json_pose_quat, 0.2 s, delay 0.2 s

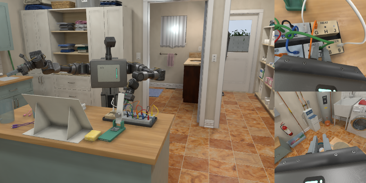R 716 -649 368, 47 -81 -35, -87 -50 -1, 18. L 629 125 78, 42 -43 -80, -71 -70 0, 11. Base. Camera 2264 120 631, -97 7 -25, 7 100 0
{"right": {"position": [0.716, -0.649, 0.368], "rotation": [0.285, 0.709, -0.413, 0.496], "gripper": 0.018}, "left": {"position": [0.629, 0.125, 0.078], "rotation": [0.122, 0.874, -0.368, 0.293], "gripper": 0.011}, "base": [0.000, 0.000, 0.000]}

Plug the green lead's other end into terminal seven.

{"right": {"position": [0.717, -0.648, 0.369]}, "left": {"position": [0.628, 0.125, 0.073], "gripper": 0.000}}
